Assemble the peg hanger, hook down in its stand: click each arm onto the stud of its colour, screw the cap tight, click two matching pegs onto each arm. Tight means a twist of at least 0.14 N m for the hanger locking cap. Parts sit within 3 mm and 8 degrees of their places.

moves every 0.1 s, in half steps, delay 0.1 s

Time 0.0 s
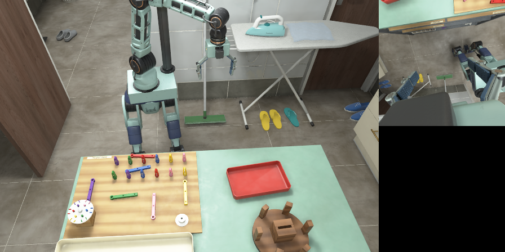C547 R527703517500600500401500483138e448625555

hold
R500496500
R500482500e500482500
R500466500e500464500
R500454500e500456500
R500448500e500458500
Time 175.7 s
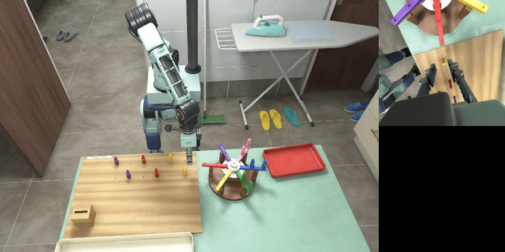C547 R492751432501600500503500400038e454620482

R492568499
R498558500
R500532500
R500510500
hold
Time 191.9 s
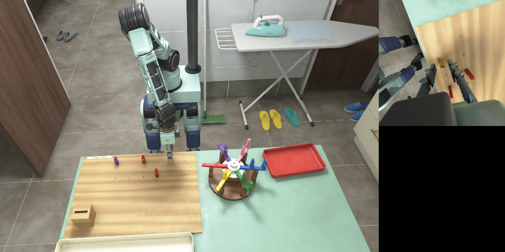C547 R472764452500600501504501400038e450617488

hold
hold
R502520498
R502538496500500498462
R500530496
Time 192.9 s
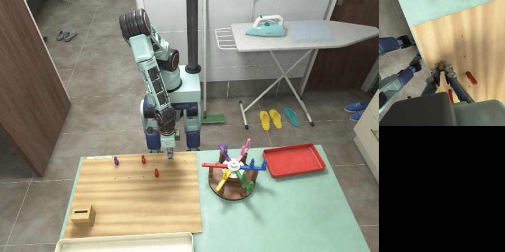C547 R472769451500600500504500400011e451620483

R500470500
R504442496500502500500
R523420475500504500500
R547414452502504500500
R565418434502506500500
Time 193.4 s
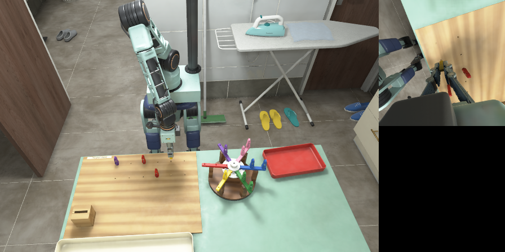C547 R476756448500600500502500400011e451614493

R576428423500508500500
R579436420500508500500
R583440418500508500500
R587456413500508498500
R588474409500508498500
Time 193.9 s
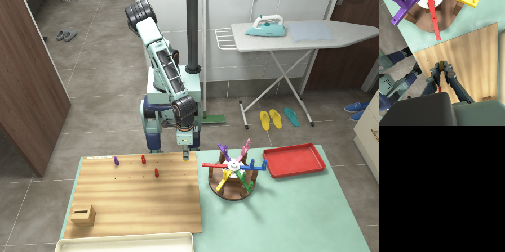C547 R494739429499600501496501400011e457616488

R588496409498510498500
R586508411498510500500
R572510429498508500500
R553508450
R525504473496502498500
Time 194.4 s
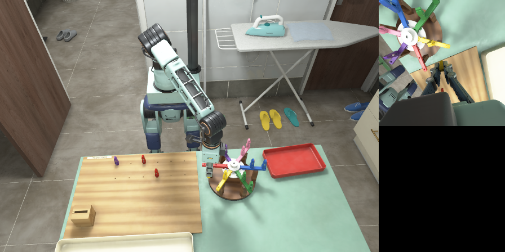C547 R517737407499600502488502401011e469630469

R507502491
hold
R500500500
R504502498
R515506488502498500500
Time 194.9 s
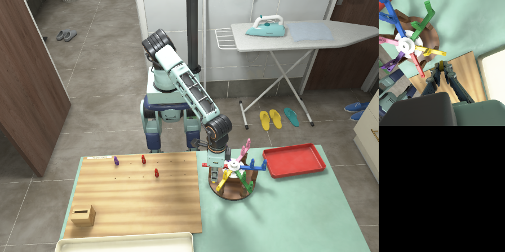C547 R520737403500600500487500401011e471632467

R526510481502496500500
R524514483
R513512490
R504512498
R500514498
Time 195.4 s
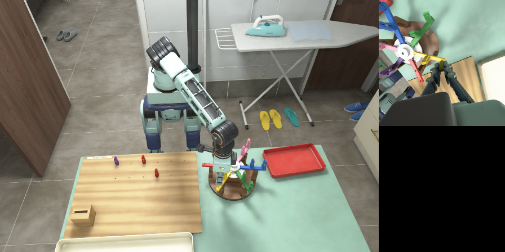C547 R525740400500600501489501401011e475637464

R500516500
R500516500
R500522500
R500528500
hold
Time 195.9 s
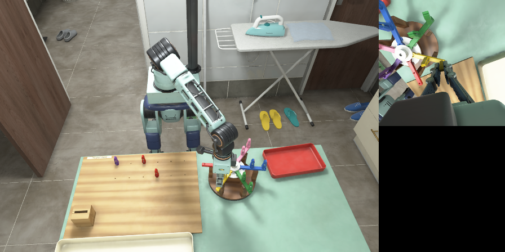C547 R525743400500600501489501401011e475639463

hold
R500502500
R498490500
R498488500
hold
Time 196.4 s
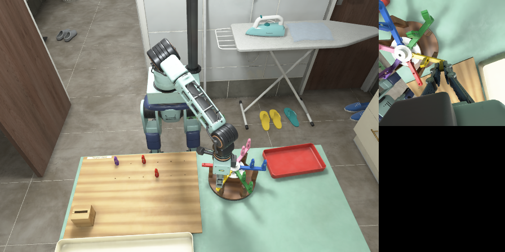C547 R525743400500600501489501401011e475638463

hold
hold
R498504500
R498510500500500500515e491506495
R498510500
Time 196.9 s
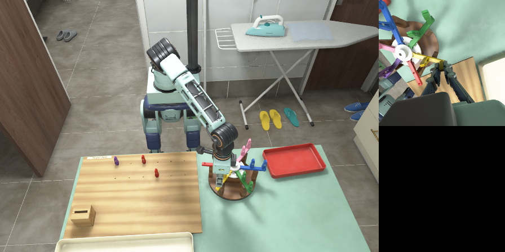C547 R525743400500600501489501401012e474639463

hold
hold
R502494502
R500470500
R494442503500500500512
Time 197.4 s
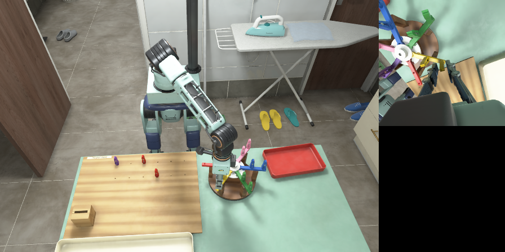C547 R524741400500600501489501401026e474638463

R471428513
R441432525500498500500
R409466535
R390504543500496500500
R383524548500494500500
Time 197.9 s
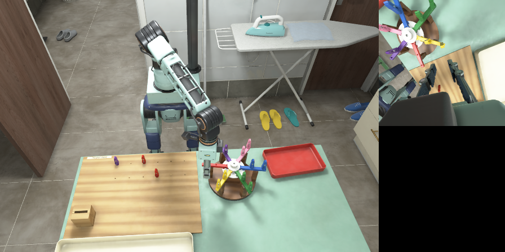C547 R506730407500600500491500400038e462625475

R381528548
R383528548502496502500
R385528548502494502500
R385528548
R383528548500496500500e451488542
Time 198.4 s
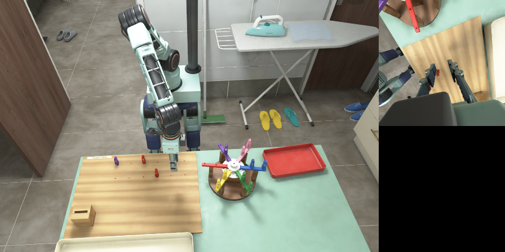C547 R477737419500600500495500400038e450618486

R379528550500494500500e448492540
R383528548e454496538
R381528548502496502500
R383528548502494502500
R383528548500496502500
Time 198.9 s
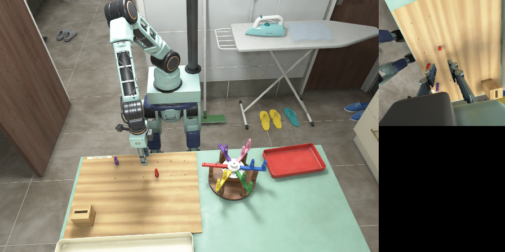C547 R441745434501600500500500400038e435616499

R385528548500496502500
R383530550500496502500
R385534548500496502500
R408542537500496502500
R433552526
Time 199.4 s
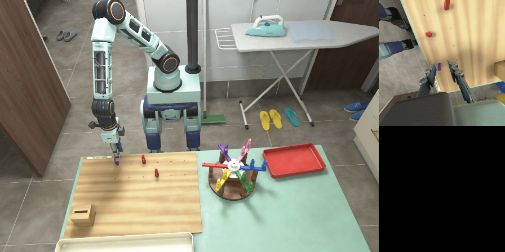C547 R413753445501600500504500400038e424619505

R465558514
R491556505
R502536500
hold
hold
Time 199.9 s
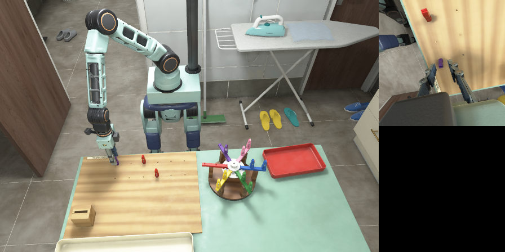C547 R407766448500600500505500400038e416626501

hold
R502514500
R506528501500500500462
R506522501
hold
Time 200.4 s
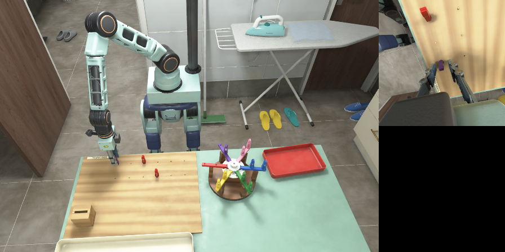C547 R408770448500600500504500400031e416628499

hold
hold
hold
R500496500
R498472500
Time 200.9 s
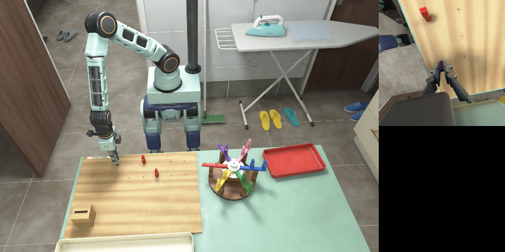C547 R408769448500600500504500400011e416628499

R504444502
R534426502
R565424503500502498500
R593436503500504500500
R607454504502504500500
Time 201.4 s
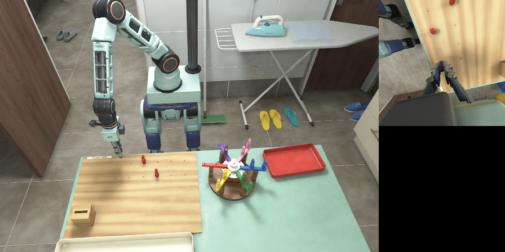C547 R417753448500600499503499400011e424619506

R615466503502504498500e557470509
R617472502502506498500e553474508
R617476504500506498500e555478504
R621478504500504498500
R619480504500504498500
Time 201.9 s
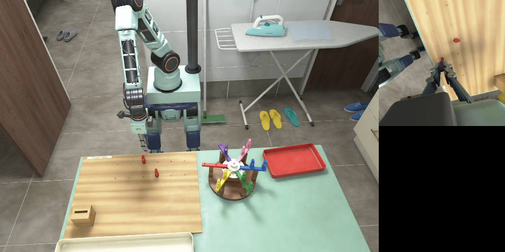C547 R452744450499600499498499400011e445608509

R619480502502504498500
R619482502502504498500
R621482502500506498500
R619480504500506498500
R621480504500504496500
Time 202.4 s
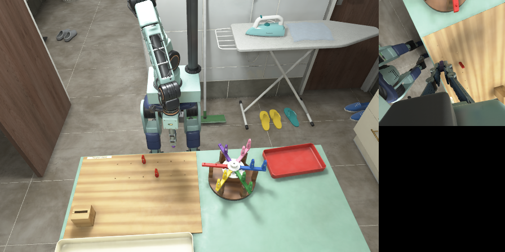C547 R485738451499600500493500400011e458606508

R617484502500504498500
R617488504502504498500
R619494504500504498500
R615502503500506498500
R595508501
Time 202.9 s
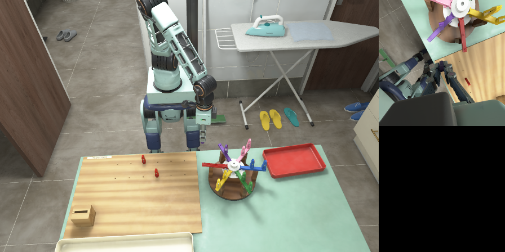C547 R514735452499600500490499401011e465608501

R569510502500502498500
R534506502
R510500499
hold
hold
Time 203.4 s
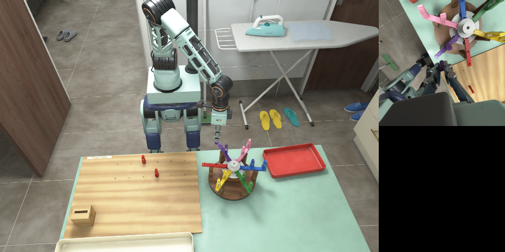C547 R526737453500600500488500401011e471612494

R515508506e501506488
R529514511502500498500
R525516507
R515516504
R506516503
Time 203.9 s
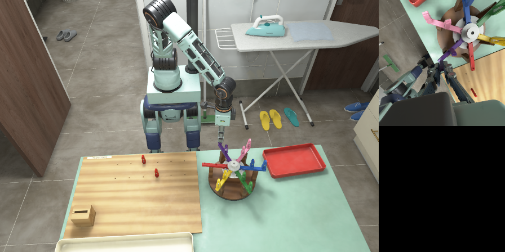C547 R531740454501600501488501401011e473614490

R502516502
R500516498
R500520498
R500524498
R500528498
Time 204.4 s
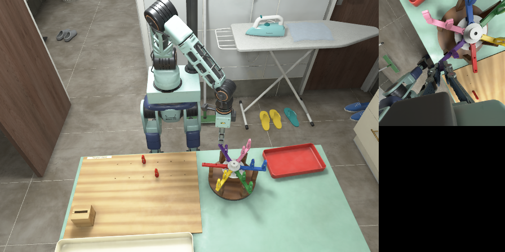C547 R531743454501600501488501401011e474615488

hold
R500520498
R500508498
R500496498
R500494498
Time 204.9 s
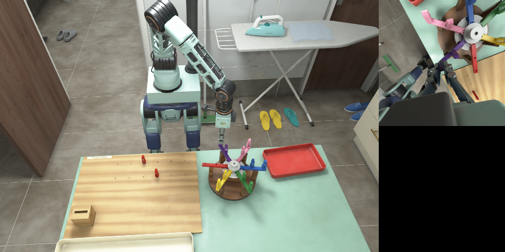C547 R531743454501600501488501401011e474615488

hold
hold
R500498500
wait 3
R500504500500502500500
R500508502500502500514
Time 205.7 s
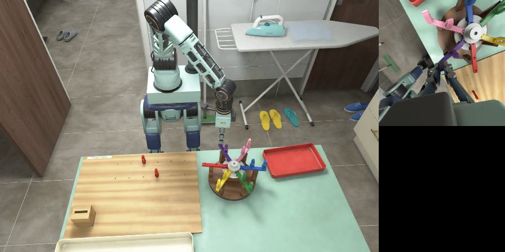C547 R531742454501600500488501401011e474615488

hold
hold
hold
R500496500
R500472500
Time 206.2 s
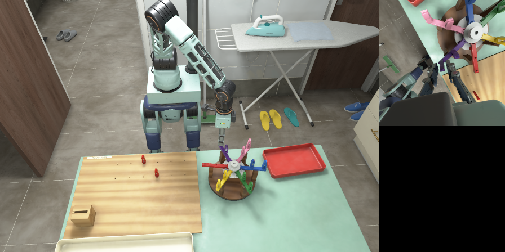C547 R531743454501600500487501401025e474615488

R496444498500500500512
R471432491
R444436482500496500500
R414472472500494500500
R393514466500492502500
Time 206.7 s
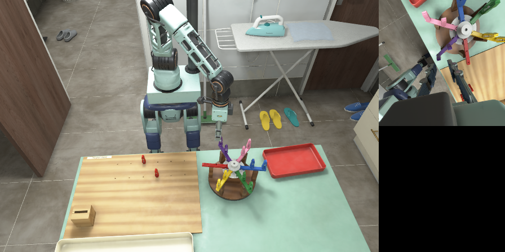C547 R525730452501600500488500401037e469609498

R385538461502492502500
R387544463500494502500
R387546465500492500500
R387546465500492500500
R389544463498494502500e447522476
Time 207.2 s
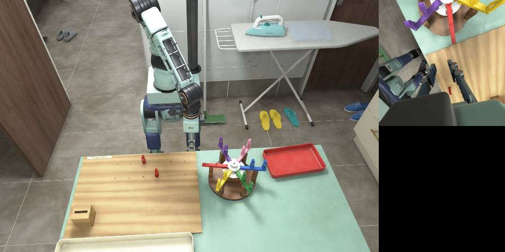C547 R492739442501600501496501400037e454612496

R391544464498494502500
R389546465498492502500
R395548466498492502500
R414554472498494502500
R439560479498496502500
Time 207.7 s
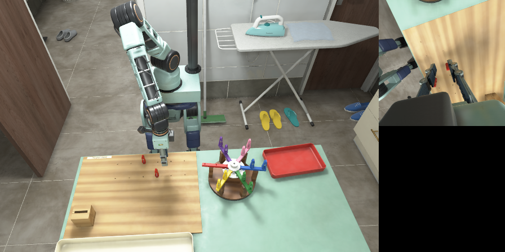C547 R466751433501600501502501400037e442618490

R471560489
R492552497
R502530500
hold
hold
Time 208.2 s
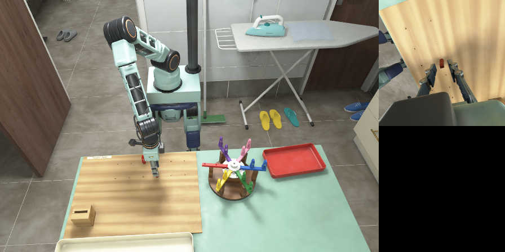C547 R457765430500600500504500400037e437626482

R500500500
R500504500
R500518500
R498530500500500500463
R500524498
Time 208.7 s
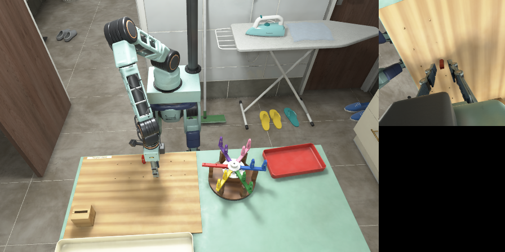C547 R457768431500600500504500400037e437628479

R500508500
hold
hold
hold
R500496500
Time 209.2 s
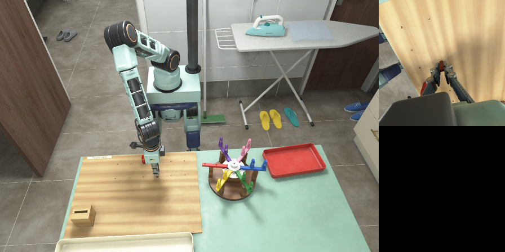C547 R457769430500600500504500400011e437629479

R500472500
R506442499
R534422496500502500500
R566416492502504500500
R591424489502506500500
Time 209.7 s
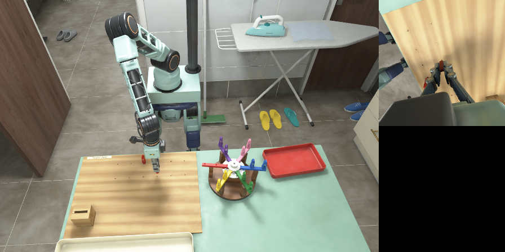C547 R462756430500600499503499400011e442621487

R607434485502508500500
R613440487502510500500e546488499
R615444487500508498500
R615454485500508498500
R619466484500508498500
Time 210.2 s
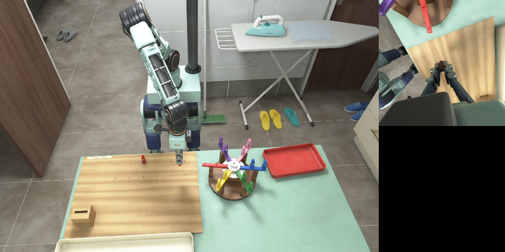C547 R491739426500600500496500400011e455617486

R625486483500510500500
R621502486500510500500
R597510489500506498500
R568508492498504498500
R534504496
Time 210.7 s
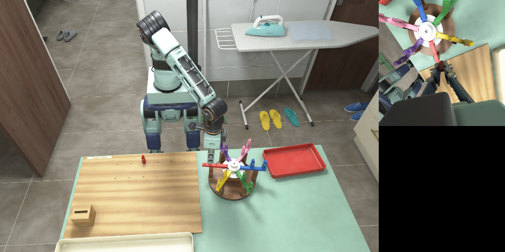C547 R519737423499600501489501401011e468622478

hold
hold
hold
R502506514502500500500
R505510528
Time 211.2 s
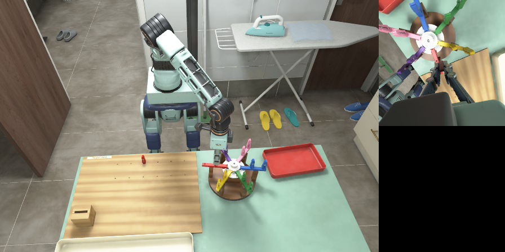C547 R523737422500600500487500401011e470623477

R505510526
R502510514
R500514504502498500500
R500516500
R500516500
